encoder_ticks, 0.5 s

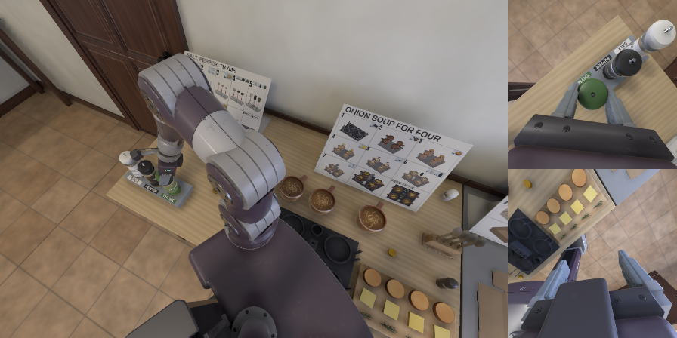R joints 38 -11 14 132 -1 44 -38, 239 -333 1173, 0 -1 -100, 0 -100 1, 94. L joints 98 2 60 93 -63 24 -63, -73 530 1024, -39 17 -90, 38 92 0, 49. Torso joints 829. Base. Head 55 60. Camera -22 54 1688, 29 41 -87, 82 -57 0
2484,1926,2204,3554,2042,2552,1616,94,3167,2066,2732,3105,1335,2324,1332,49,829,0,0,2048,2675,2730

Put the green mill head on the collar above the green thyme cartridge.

2484,1925,2204,3554,2041,2552,1616,94,3169,2073,2766,3077,1304,2315,1365,37,829,0,0,2048,2673,2730
